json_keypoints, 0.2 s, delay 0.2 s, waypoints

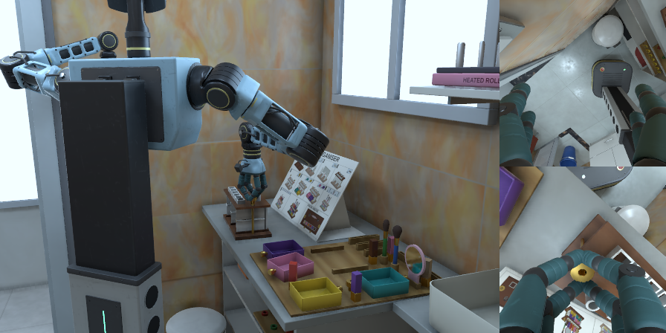R 390 -188 151, 0 0 -100, 23 97 0, 0, tips 20 -4 130, 19 5 130, -19 3 130, -19 -4 130. L 353 336 450, 0 0 -100, 0 -100 0, 112, tips 19 66 131, 19 -66 131, -19 -66 131, -19 66 131. Base. Camera -952 -696 568, 91 35 -21, 36 -93 -1
{"right": {"points": [389.9, -187.8, 270.7, 387.4, -197.5, 150.8, 392.0, -178.1, 150.7], "thumb": [19.8, -4.2, 129.9], "index": [18.6, 4.5, 129.9], "middle": [-18.6, 3.5, 130.1], "ring": [-18.6, -4.0, 130.1]}, "left": {"points": [353.6, 335.6, 570.5, 353.3, 269.8, 450.5, 353.4, 401.5, 450.5], "thumb": [18.6, 66.1, 131.0], "index": [18.6, -66.1, 131.0], "middle": [-18.6, -66.1, 131.0], "ring": [-18.6, 66.1, 131.0]}, "base": [0.0, 0.0, 0.000]}

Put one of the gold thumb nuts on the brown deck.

{"right": {"points": [388.5, -187.6, 272.1, 399.9, -202.6, 152.2, 378.3, -172.2, 152.1], "thumb": [18.7, -16.1, 131.1], "index": [18.6, 17.2, 131.0], "middle": [-18.6, 17.3, 131.2], "ring": [-18.6, -17.2, 130.9]}, "left": {"points": [353.0, 335.4, 570.7, 352.8, 269.6, 450.7, 352.9, 401.3, 450.8]}}
